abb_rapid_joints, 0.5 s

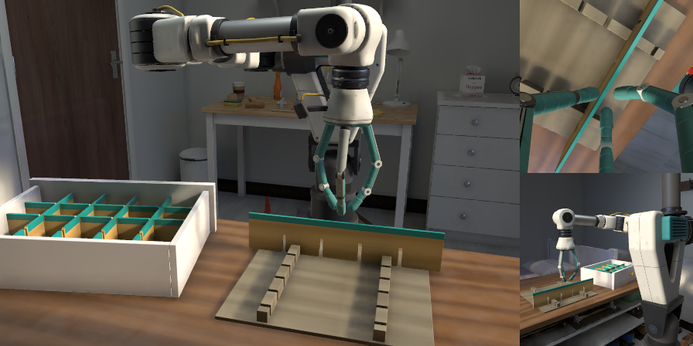R joints 99 18 -87 94 -87 94 79, 478 60 107, 0 -1 -100, -100 4 0, 19, tips 0 -16 199, 14 8 199, -14 8 199. Torso joints 283. Camera 1285 119 409, -93 -24 -29, -25 97 0
MoveAbsJ [99.1,17.7,-87.5,94.1,-86.6,93.9,78.8], vmax, fine, tool0;
g_MoveTo 19.0;
Set_thumb [0.0,-15.8,199.0];
Set_index [13.8,8.3,199.2];
Set_middle [-13.6,7.9,199.3];
Set_torso [283.1];

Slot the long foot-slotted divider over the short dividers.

MoveAbsJ [97.7,18.2,-88.0,94.6,-87.6,92.5,78.7], vmax, fine, tool0;
g_MoveTo 19.1;
Set_thumb [0.0,-15.6,198.9];
Set_index [14.0,8.2,199.1];
Set_middle [-13.0,8.6,199.8];
